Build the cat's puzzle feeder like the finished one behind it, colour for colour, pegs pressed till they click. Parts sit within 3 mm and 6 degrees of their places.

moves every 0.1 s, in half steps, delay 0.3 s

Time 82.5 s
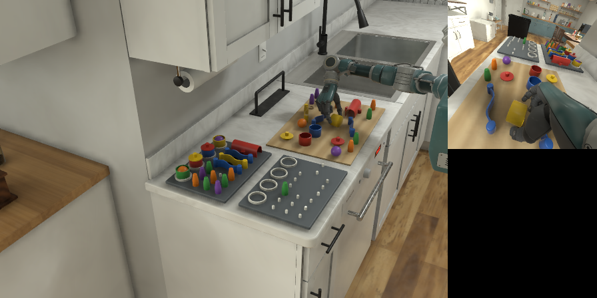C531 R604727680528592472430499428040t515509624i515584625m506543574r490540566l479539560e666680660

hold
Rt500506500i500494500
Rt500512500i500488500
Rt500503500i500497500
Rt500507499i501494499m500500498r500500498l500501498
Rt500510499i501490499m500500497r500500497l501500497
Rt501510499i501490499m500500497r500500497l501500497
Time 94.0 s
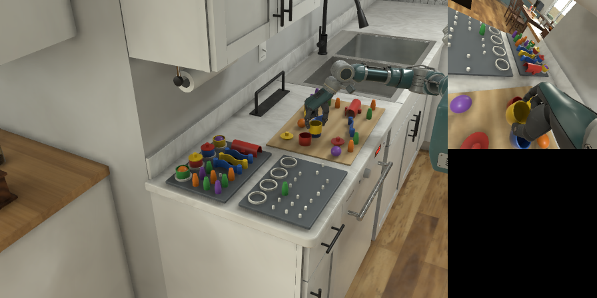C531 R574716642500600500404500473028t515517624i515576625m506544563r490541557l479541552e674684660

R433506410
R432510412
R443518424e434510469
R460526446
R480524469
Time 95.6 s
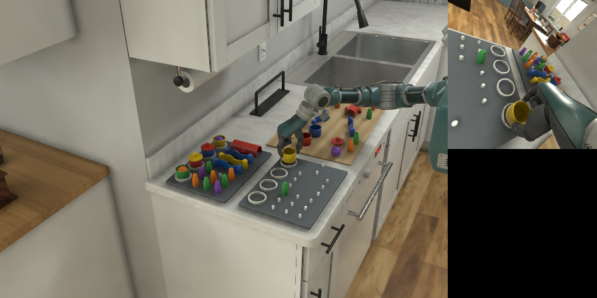C531 R548723609500600500404500473029t515517624i515576625m506545562r490543556l478542550e645691648

R501508498
hold
hold
hold
hold
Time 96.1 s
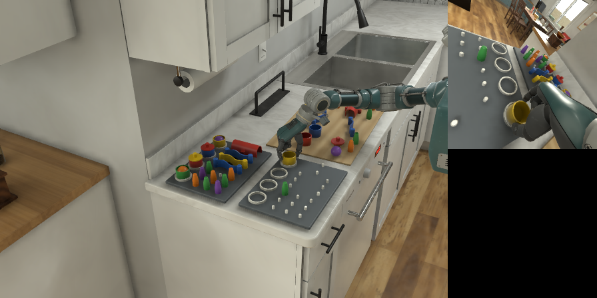C531 R548726609500600500404500473029t515517624i515576625m506545562r490543556l478542550e645692648

Rt501506499i501494499
R499498497t500499500i500499500
R499496497i500501500
Rt500499500i500502500
R502496497t500499500i500502500
R502492497t500497500i500503500
R506474502t500496500i500504500m500499504r500498504l500499503
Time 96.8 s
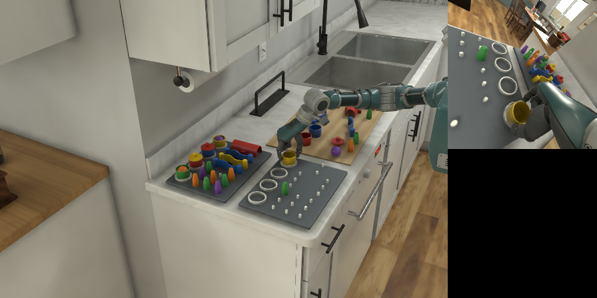C531 R548726609500600500404500473031t515515624i515577625m506545562r490543556l478542550e645692648

R515458510i500504500m500498507
R538458533m500499508r500498507l501498506
R561470557m500500506l500499503
R575484571m500500505r500500504
R578494573r500500502l500500502
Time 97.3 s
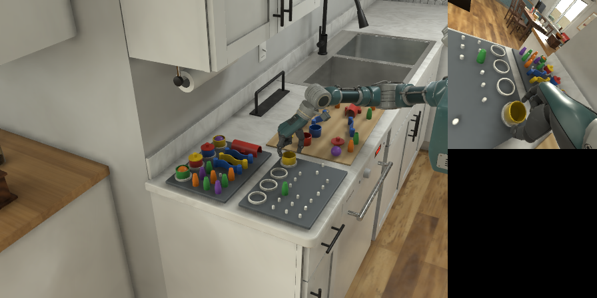C531 R550720611500600500404500473037t515511624i515582625m506543568r490541559l478541553e648689651

R578500573500498500500r500500502
R576500572
R576500572l501500501e594472519
R578500573l501500501
R578500573
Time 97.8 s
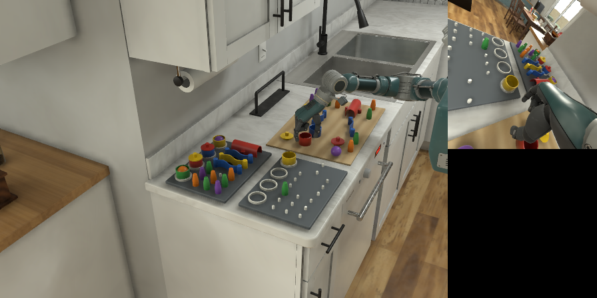C531 R570717630499600500404500473038t515511624i515583625m506543574r490541565l478540558e673685659

R579500572l500499501
R576498572500498500500
R576500572
R576500572
R578500573
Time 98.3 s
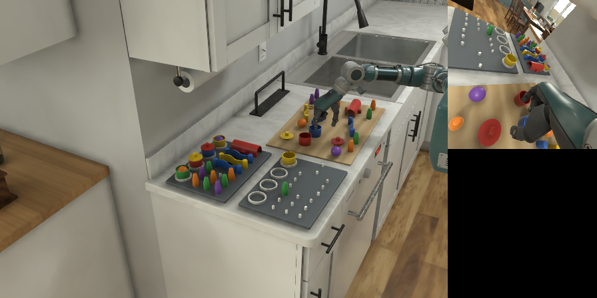C531 R591717651500600500404500472038t515511624i515583625m506543574r490541566l479539559e697677660

R578498573
R578498573501498498500
R576500572
R576500572
R578500573
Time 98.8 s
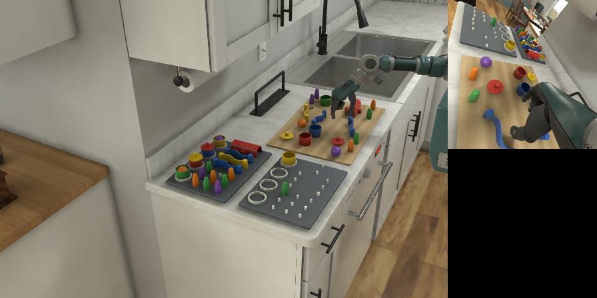C531 R612717671499600500404499471038t515511624i515583625m506543574r490541566l478539559e714667657

R578498573
R578500573
R576500572
R576500572
R574498568500498500500
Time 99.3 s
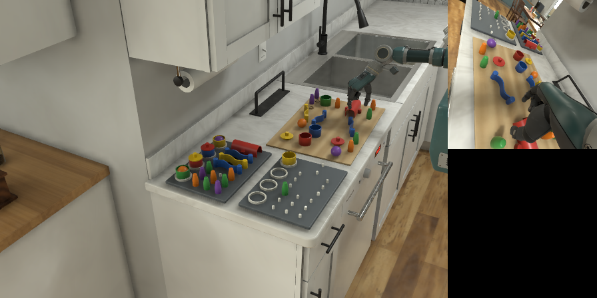C531 R633717691499600500404500471038t515511624i515583625m506543574r490541566l478539559e721660654

R562498555
R543500540
R522500518
hold
hold
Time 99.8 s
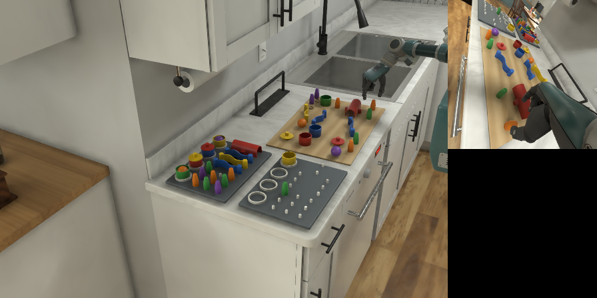C531 R651717710499600500405499470038t515511624i515583625m506543574r490541566l478539559e720661655

hold
hold
R499518497t500503500i500497500
R498538499t500508500i500492500
R499544497t500512500i500488500
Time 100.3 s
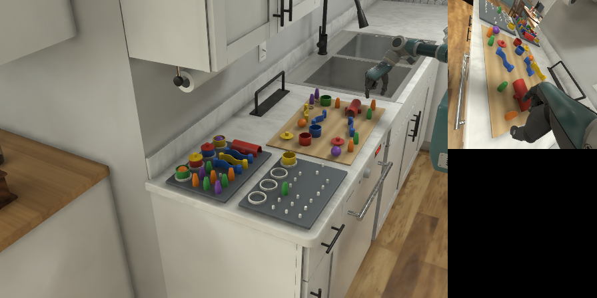C531 R653717711499600500405499470038t515511624i515583625m506543574r490541566l478539559e720661655

R499534494t500511500i500488500
R501516496t500509500i500495500
R501504496t500502500i500496500
Rt500503500i500497500
Rt500502499i500494499
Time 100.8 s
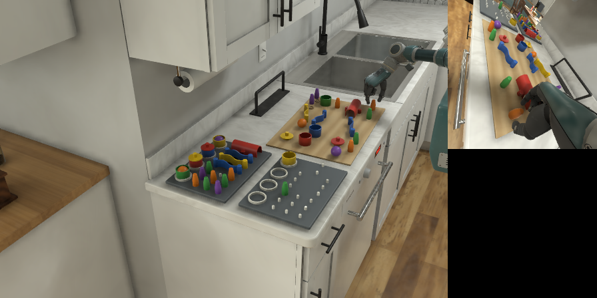C531 R652726711499600500405499470019t515523624i515570626m506543574r490541566l478539559e719663655

Rt500501500i500499500
Rt500501500
hold
hold
Rt500502500i500497500
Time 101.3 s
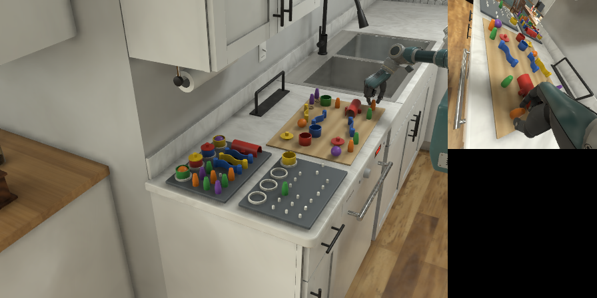C531 R652726711499600500405499470013t515527624i515567626m506543574r490541566l478539559e719663655

Rt500504500i500494500
Rt500504500
Rt500504500i501494500
Rt500504500i501494500
Rt500502499i501496498
Rt501507498i501493497m500500498r500500498l501501498
Rt501512496i501489496m500500497r500500497
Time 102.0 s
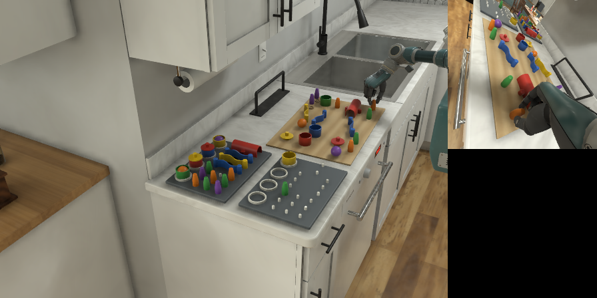C531 R652726711499600500405499470007t515530625i516561626m506543574r490541566l478539559e719663655

R501494496i501490497m500500497r500500497l501500497
R501470496m500500497r500500497l500500498
R497446491m500500497r500500497l500500498
R483432464i502489496m500500497r500500497l500501498
R467434436
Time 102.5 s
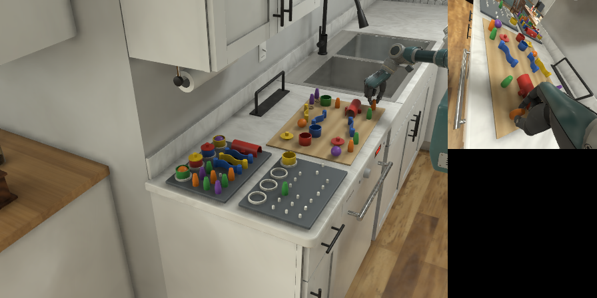C531 R652724711499600500405499470005t515532624i516560625m507544570r490540562l479539556e719663655

R453456414m500500497r500501497l500501498
R445482401500500500500
R442496397i501490497m500500497r500501498l500501498
R443498400
R444498398m500501498r500501498l500501498
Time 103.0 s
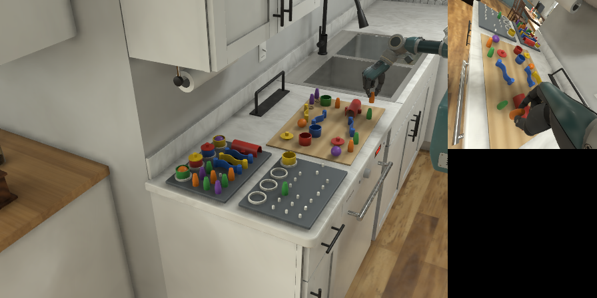C531 R643711694500600501405500470005t515531624i516559625m507544566r490541558l478541553e726653652

R442498397
R442498397
R442500397
R442498397
R442498397
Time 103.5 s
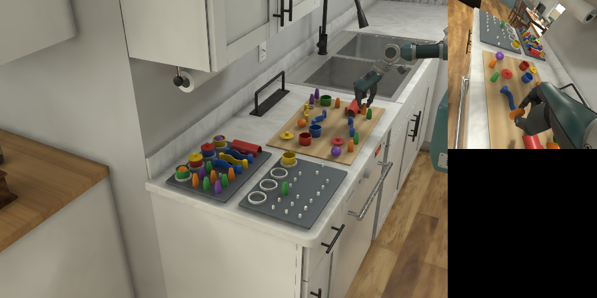C531 R627711668500600500405500470006t515532624i516560625m507545564r490542556l478542551e726653652

R441498399e455548523
R442498397e446554521
R441496396e432560521
R444502395
R442498397
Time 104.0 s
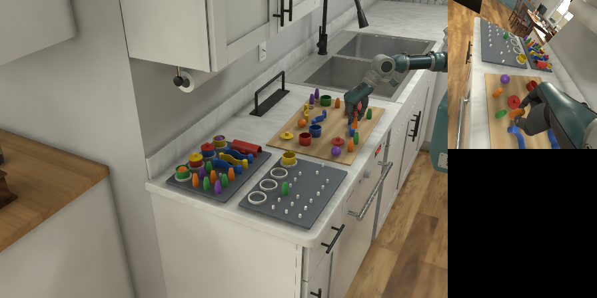C531 R612711641500600501405500470006t515532624i516560625m507545564r490542556l478542551e715666657

R442498397
R442498397
R444500398
R444500398
R442498397
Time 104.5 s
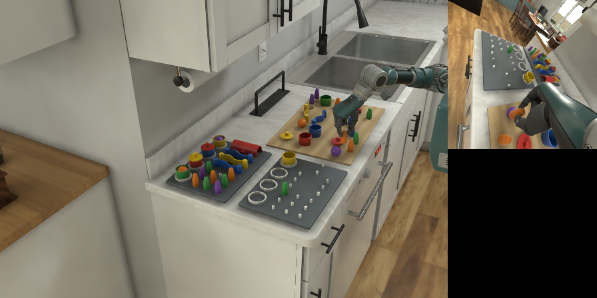C531 R596711614500600500405500470006t515532624i516560625m507545564r490542556l478542551e688683660

R442498397
R445498396
R444498398
R444500398499500502500
R444502398e401506436
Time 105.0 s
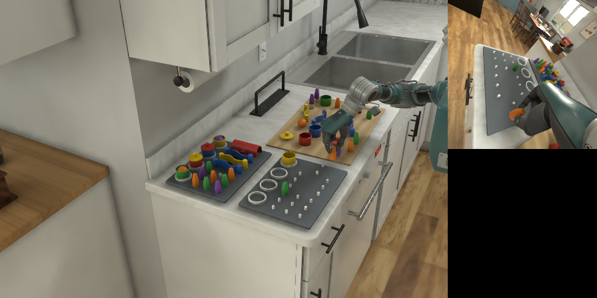C531 R580711587500600500405500470006t515532624i516560625m507545564r490542556l478542551e655694651

R444504398e407500434
R445512401
R448524406
R464534429
R479540456
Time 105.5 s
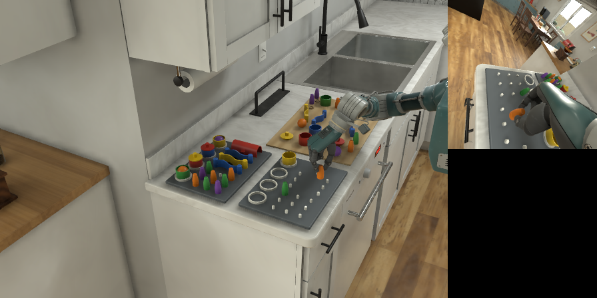C531 R565712561500600500405500470006t515532624i516560625m507545564r490542556l478542551e628696633

R491526482
R499510494
hold
hold
hold
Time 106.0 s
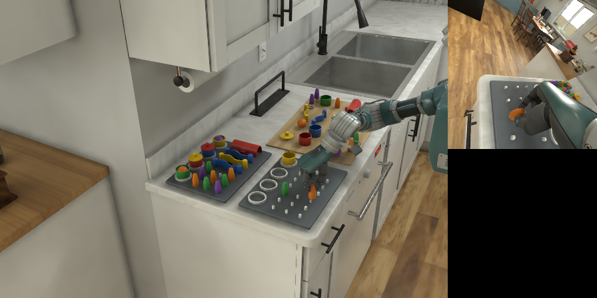C531 R559720550500600500405500470006t515532624i516560625m507545564r490542556l478542551e623699625

hold
hold
R500500500
hold
hold
R501500498
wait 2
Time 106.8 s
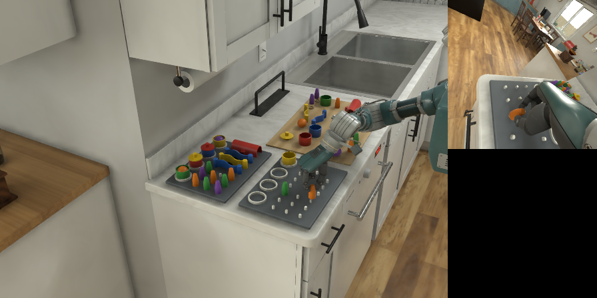C531 R559720551499600500405499470006t515532624i516560625m507545564r490542556l478542551e623699625

R499504497
R498508496t502510497m500500499r499501500
R498514496
R498516496
R499510497
R501504498
hold
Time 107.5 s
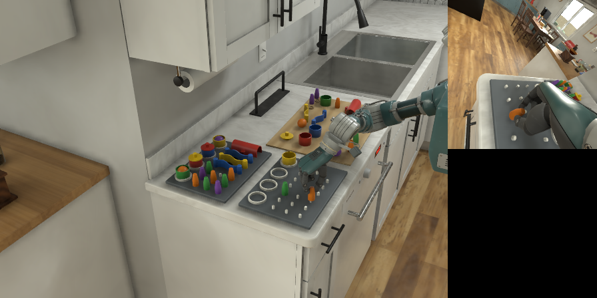C531 R558722550499600500405499470006t516532624i516560625m507545563r490543556l478542551e624700625

hold
hold
R501512498t501512497i502487496
R501522498t501513496i502486495
R501528498
R501530498
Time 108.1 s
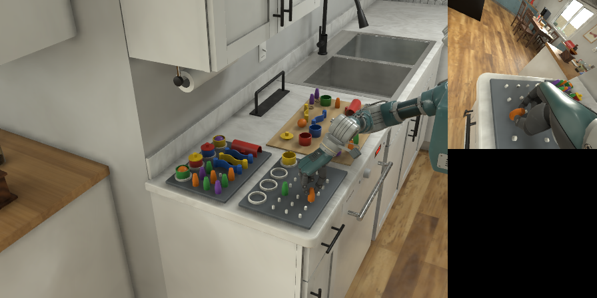C531 R558723551499600500405499470006t516532624i516560625m507545563r490543556l478542551e624701625

R501522498
Rt500513497
R501512498
R501506498
R501506498
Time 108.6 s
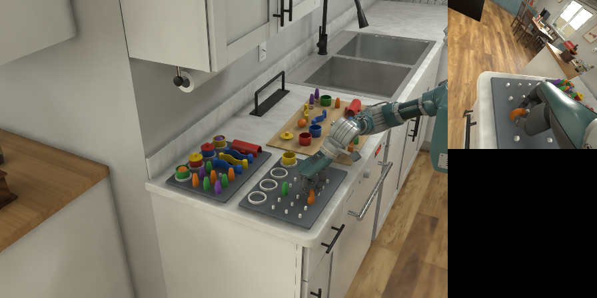C531 R558725551498600500405498470006t516531624i516559625m507545563r490543556l478542551e625702625

R502506497501500498500
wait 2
Rt500507498i501493498
R501504498t501500500i500499500
Rt500499500i500501500
Rt500498500i500501500
R502502497t500498500i500502500
R504494498t500498500i500502500
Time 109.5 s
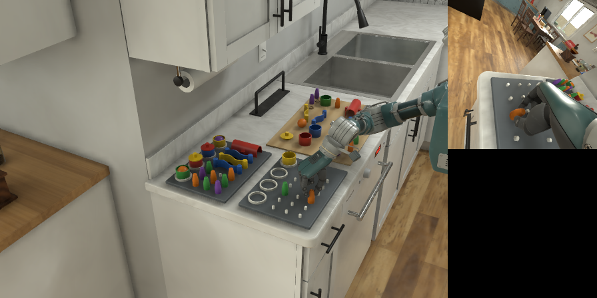C531 R558725551500600500405500470008t516530624i516560625m507545563r490543556l478542551e625701624

R504474501t500498500i500503500
R509454508t500499500
R525452534i500502500m500500502r500499502l500499501
R542460563i500502500m500499507r501497503l501497503
R554476581t499500500m500499509r500498506l500499504e562486572
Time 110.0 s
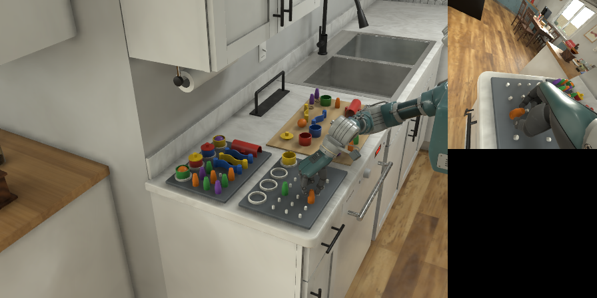C531 R559722551500600500405500470012t516527624i516564625m507545563r490543556l478542551e624699625

R558492589m499500505r500499504l500499503
R558500589m499501503l501499505
R559500587i499500500m500500502r500500502
R557500586m500500502r500500502l501500504
R557500586m500500502r500500502l500500502
